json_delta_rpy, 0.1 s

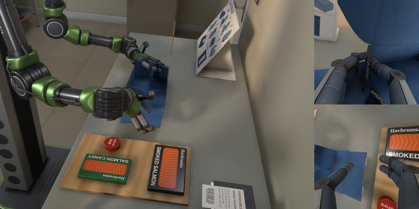R 555 -270 111, 47 37 -80, 23 -93 -30, 54, tips 0 -36 145, 12 35 147, -12 35 146. L 552 164 56, 92 -34 -20, -30 -93 21, 0, tips 0 8 144, 12 -5 146, -12 -7 146. Base. Camera 642 -1070 757, -6 81 -59, 99 13 7

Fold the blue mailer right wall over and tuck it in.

{"right": {"position": {"x": 0.9, "y": -2.5, "z": -13.1}, "grip": 0.43}, "left": {"position": {"x": -0.8, "y": 1.4, "z": -0.3}, "rotation": {"roll": -1.4, "pitch": -0.1, "yaw": 0.0}, "index": {"index_x": 0.0, "index_y": -2.1, "index_z": 2.4}}}
